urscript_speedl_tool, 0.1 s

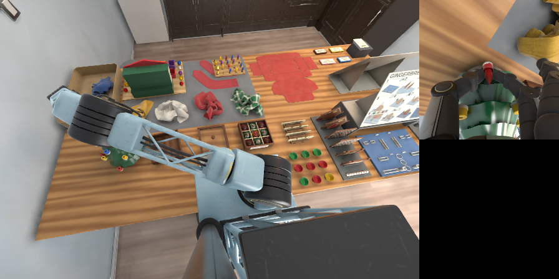R -563 788 415, 25 96 -13, 77 -12 63, 14, tips 0 -20 176, 30 96 176, 0 17 178, -30 105 172. Base. Camera 1655, 0 90 43, 100 0 0

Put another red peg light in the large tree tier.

speedl(in_tool([0.001, 0.009, -0.068, 0.00, 0.00, 0.00]), a=5)
rq_move(202)
set_thumb([0.000, -0.022, 0.000])
set_index([0.000, 0.076, -0.040])
set_middle([0.000, 0.024, 0.000])
set_ring([0.000, 0.044, -0.034])
set_base([0.000, 0.000, 0.00])
